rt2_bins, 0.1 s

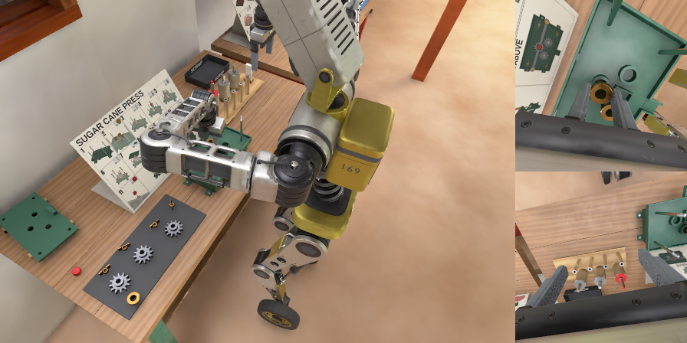R 330 -319 306, 0 0 -100, 5 100 0, 110. L 399 -37 121, 2 -14 -99, -99 -13 0, 32. Base. Camera -20 646 975, 20 -58 -79, -92 -38 5

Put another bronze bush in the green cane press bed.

0 128 128 128 128 128 128 0 129 127 126 128 128 128 255 128 128 128
